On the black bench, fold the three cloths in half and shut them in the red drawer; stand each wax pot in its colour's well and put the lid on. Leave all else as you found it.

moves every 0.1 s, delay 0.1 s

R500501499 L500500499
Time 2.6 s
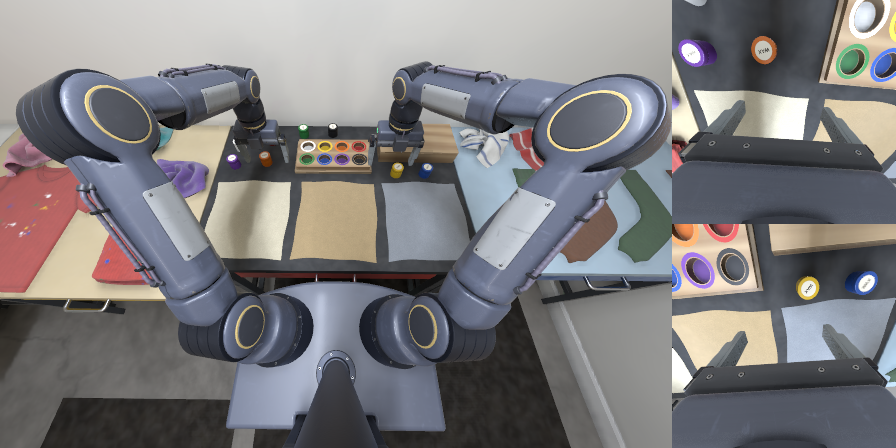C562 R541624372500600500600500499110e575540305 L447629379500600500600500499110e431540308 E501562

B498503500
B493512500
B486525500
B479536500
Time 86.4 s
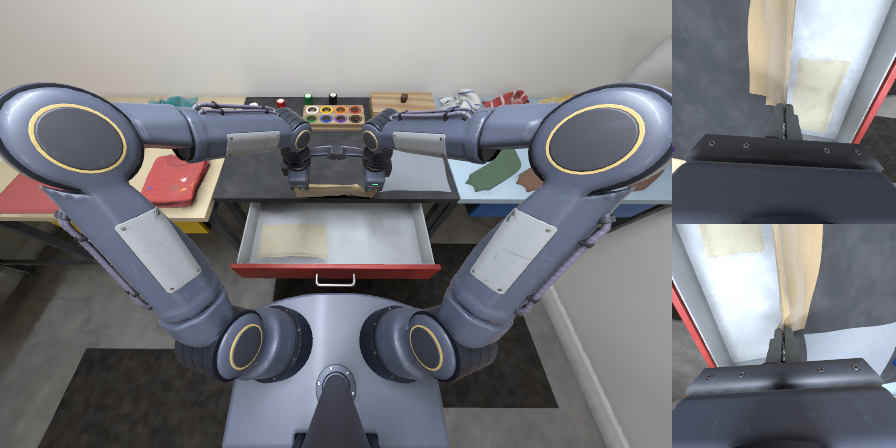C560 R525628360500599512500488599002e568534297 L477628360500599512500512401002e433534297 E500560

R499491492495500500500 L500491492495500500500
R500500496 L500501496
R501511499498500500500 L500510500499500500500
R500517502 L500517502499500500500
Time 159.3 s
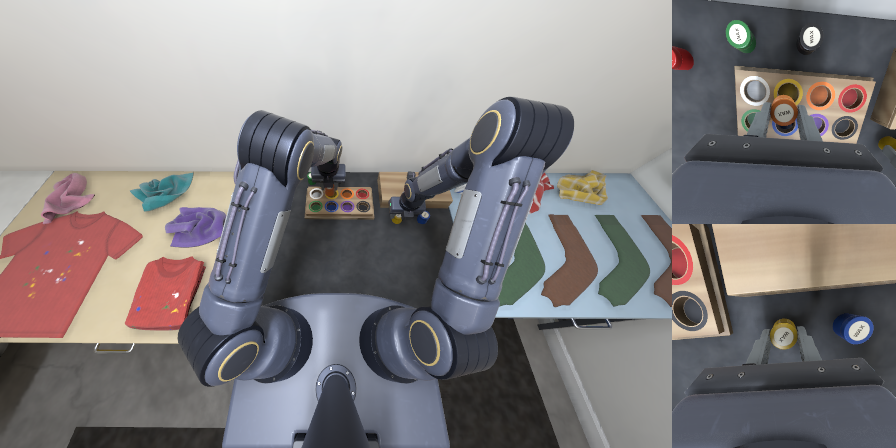C560 R560676365500598521600500499037e564549318 L496662388500598520600500499037e479555318 E500560

L524503506
L523503505
L521503504e515512501
L516504503
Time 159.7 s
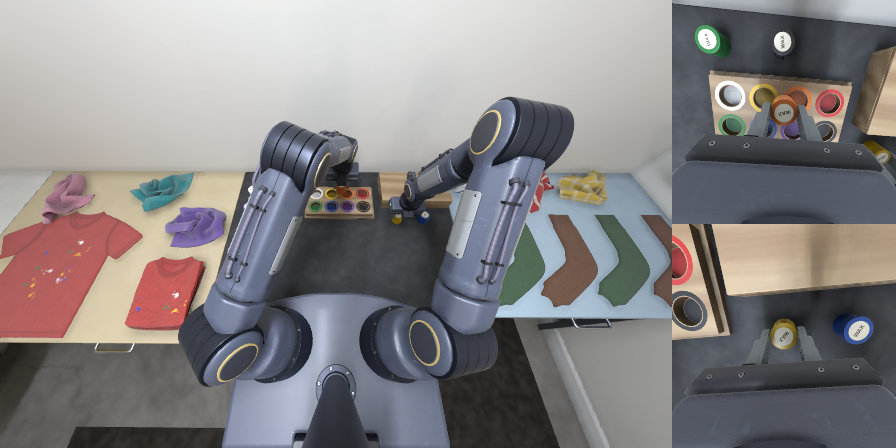C560 R559676365500598521600500499037e564549318 L506664391500598520600500499037e485560319 E500560

L511505502
L506507500
L504507499
L503506499
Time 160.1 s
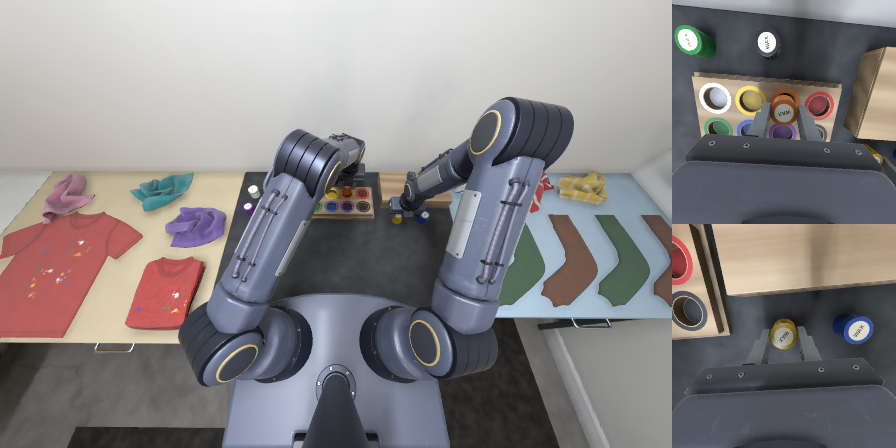C560 R559676365500598521600500499037e564549318 L511667392500598520600500499037e489564319 E500560

L501504499
hold
hold
hold
hold
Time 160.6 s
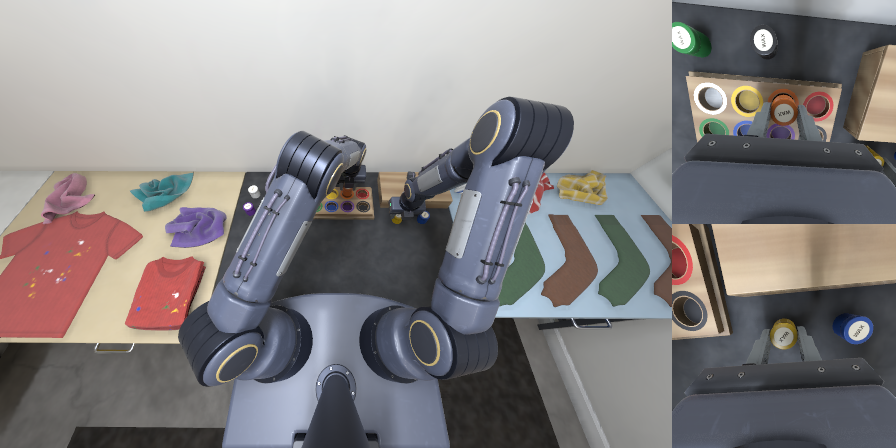C560 R559676365500598521600500499037e564549318 L512668392500598520600500499037e490565320 E500560

hold
hold
L499500499
hold
L499500499
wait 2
L499502499
L499504499
L499506499
L499507499
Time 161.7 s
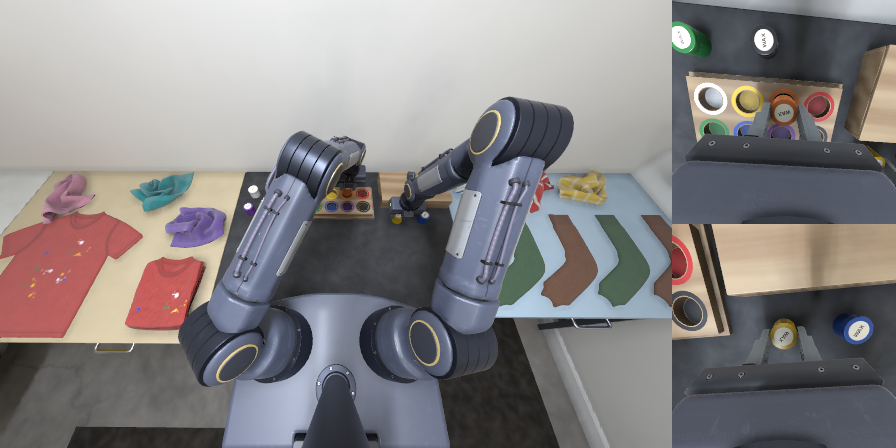C560 R559676365500598521600500499037e564549318 L512668392500598520600500499037e490566320 E500560

L499508499
L499508499
L500508499
L500508499
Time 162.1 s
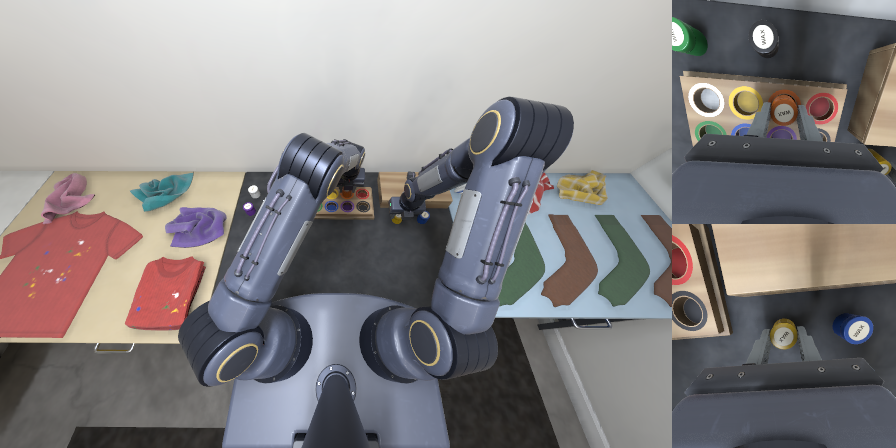C560 R559676365500598521600500499037e564549318 L511671392500598520600500499037e490567321 E500560

L499507499
L499505499
L499504499
hold
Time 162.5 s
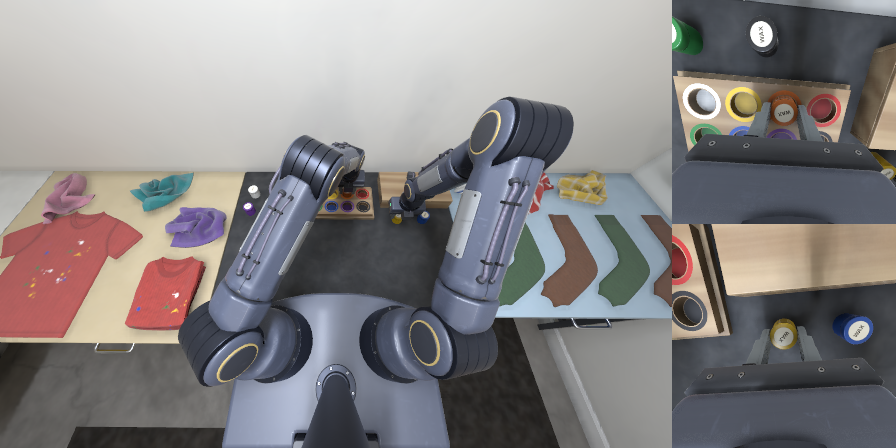C560 R559676365500598521600500499037e564549319 L511673392500598521600500499037e491568321 E500560

hold
L499503499
L499501499500500500516
hold
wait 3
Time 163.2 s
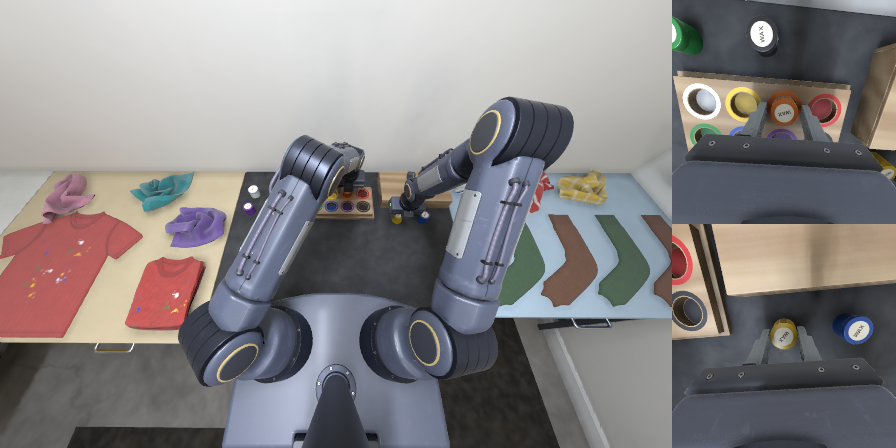C560 R559676365500598521600500499037e564549318 L511674392500598521600500499053e490568321 E500560

hold
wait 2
L499496499
R499500499 L498491499
R499495500 L497487499
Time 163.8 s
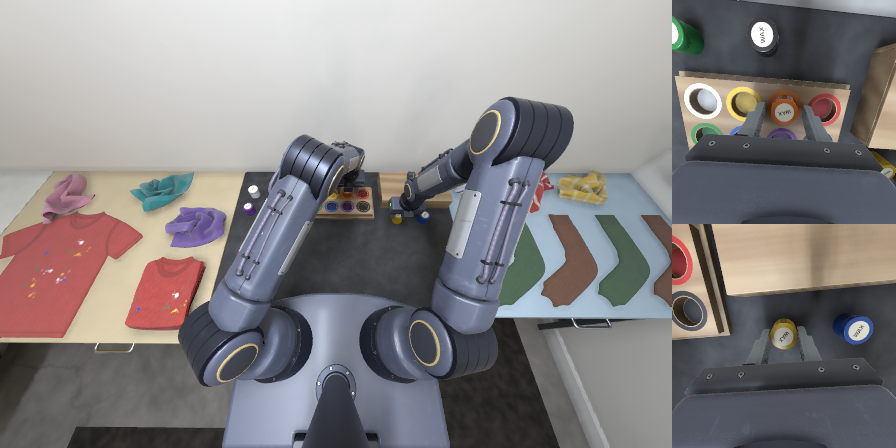C560 R559676365500598521600500499037e564549318 L511672392500598521600500499053e490568321 E500560

R498489500 L496486500
R497484499 L495486499
R497481499 L494488500
R498480500 L486491501
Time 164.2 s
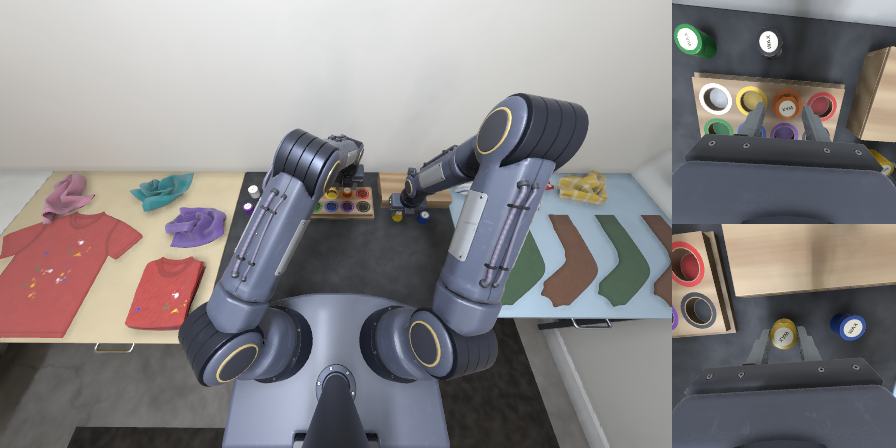C560 R559671365500598521600500499037e564546315 L510666392500598521600500499053e489564319 E500560

R497480500 L477495503
R496482500 L469496504
R495486500 L464497505
R489490502 L461497506
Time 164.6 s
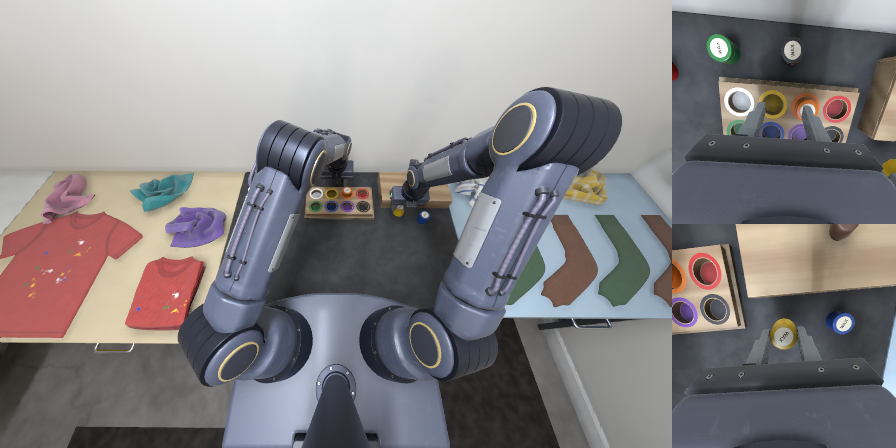C560 R558663366500598521600500499037e565542310 L499663394500598521600500499053e483560320 E500560

R481494505 L459497505
R474496506 L459498505
R469497507 L461499505
R466497507 L465500505
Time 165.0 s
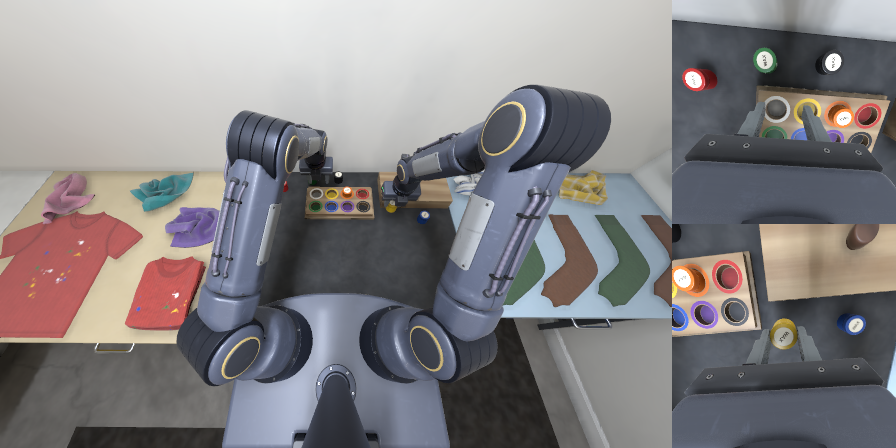C560 R549660368500598521600500499037e560540309 L482662396500598521600500499053e472557323 E500560

R465497508 L467502504
R466498509 L467503504
R468499509 L467504504
R469500510 L467504504
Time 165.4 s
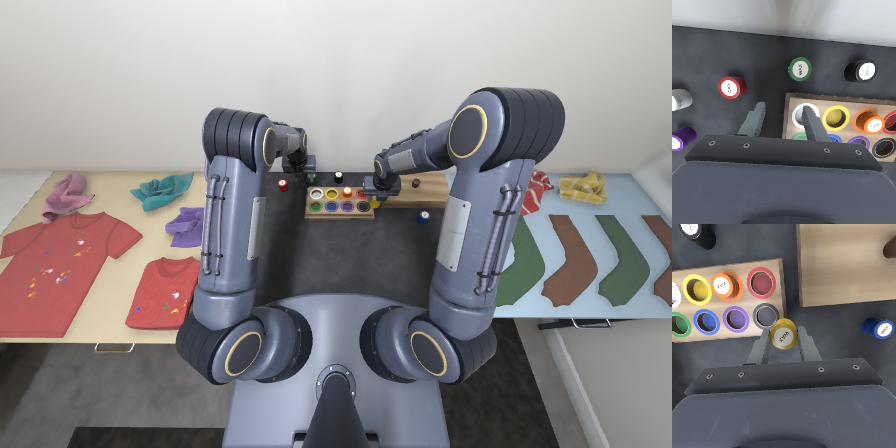C560 R533658373500598521600500499037e549542312 L465663399500598521600500499053e461557325 E500560

R471501511 L469504504
R470501514 L471505504
R470502515 L474506504
R470502515 L478505503
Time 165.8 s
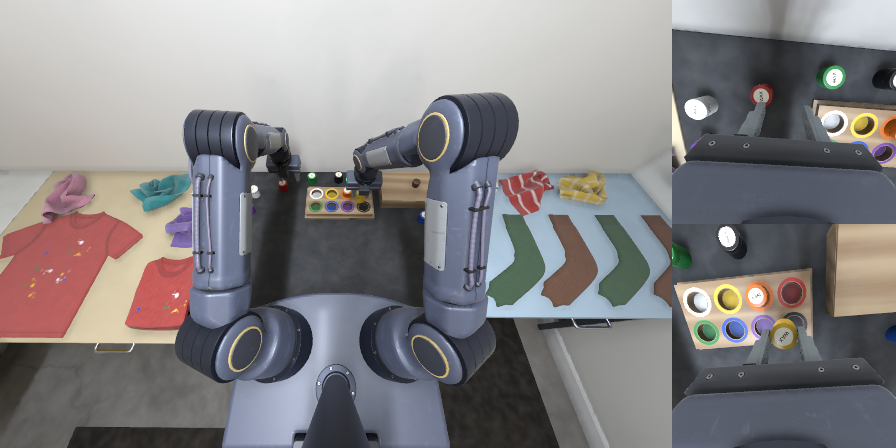C560 R520659379500598521600500499037e540546315 L453665401500598521600500499053e453559327 E500560

R470502515 L481505502
R471502515 L488508502
R472502515 L494511501
R476503513 L498512501
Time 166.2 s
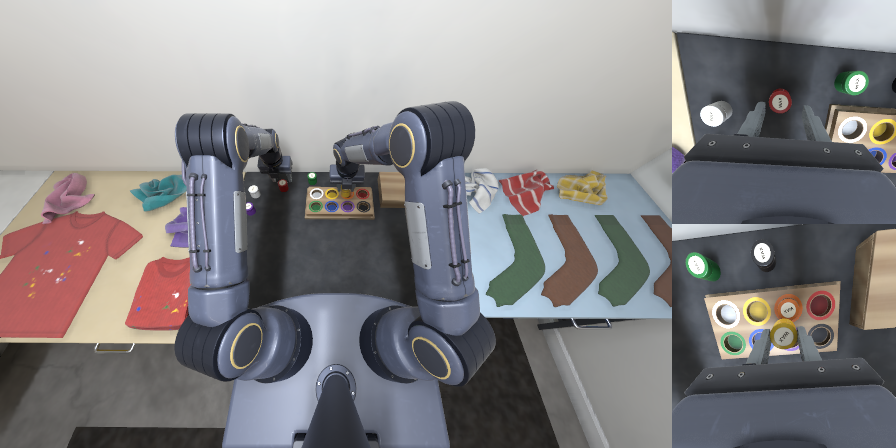C560 R508659385500598521600500499037e534550318 L447668402500598520600500499053e450561329 E500560

R478503512 L498513501
R481503510 L498514501
R484503508 L499513500
R491505504 L499510500
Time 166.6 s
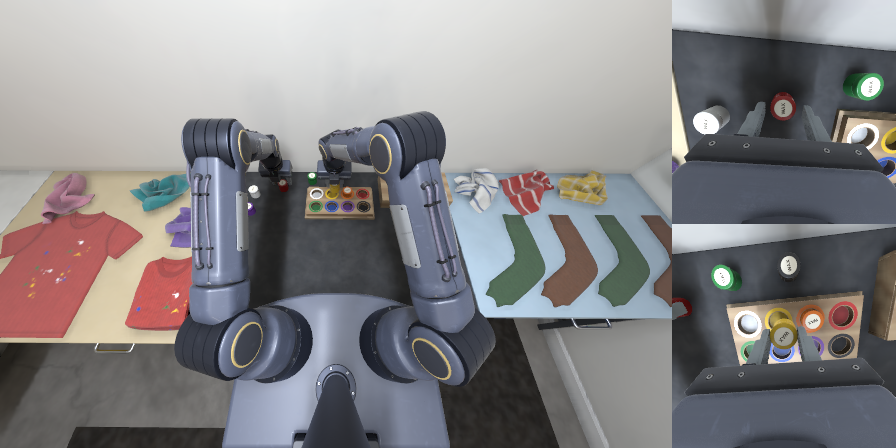C560 R498661391500598521600500499037e527558322 L446674403500598521600500499053e449566331 E500560

R497508501 L499508500
R500511500 L500505500
R500512500
R500511500
